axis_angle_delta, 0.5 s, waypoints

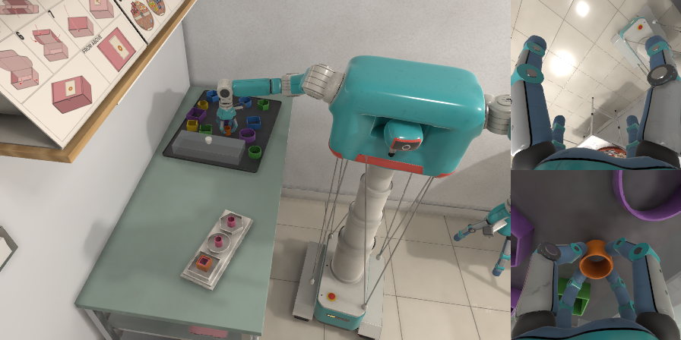R -160 -691 891, 1 0 -100, 99 -15 1, 32, tips 0 -22 123, 22 0 123, 0 23 122, -23 0 123. L 473 213 1223, 0 0 -100, 0 -100 0, 126, tips 0 73 123, 73 0 123, 0 -73 123, -73 0 123. Base. Camera 1098 -183 1929, -69 -20 -69, -29 96 1

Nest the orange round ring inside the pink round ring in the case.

right position: 3.9 1.2 7.6; rotation: 0.48 0.86 0.14 0.1; gripper: 1.6; thumb: 0.0 1.1 -0.4; index: -1.6 0.0 -0.7; middle: 0.0 -1.6 -0.6; ring: 1.7 0.0 -0.7
left position: 0.0 0.0 0.0
base: 0.0 0.0 0.0
